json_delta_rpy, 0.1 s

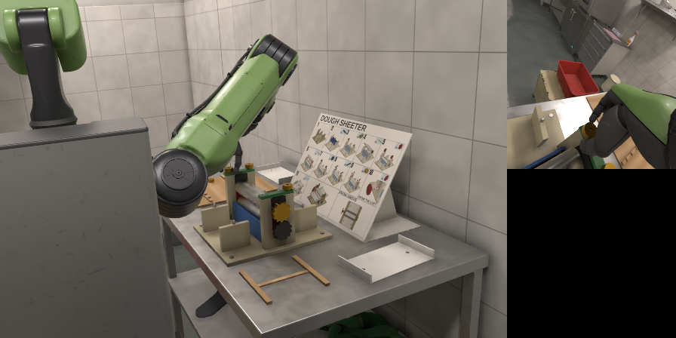R 545 -386 167, 0 0 -100, 70 72 0, 19, tips 15 23 124, 15 71 125, 6 44 74, -10 40 66. Base. Camera -683 -71 533, 91 -29 -28, -32 -95 -6

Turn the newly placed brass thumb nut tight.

{"arm": {"position": {"x": 0.1, "y": 0.2, "z": 1.0}}}
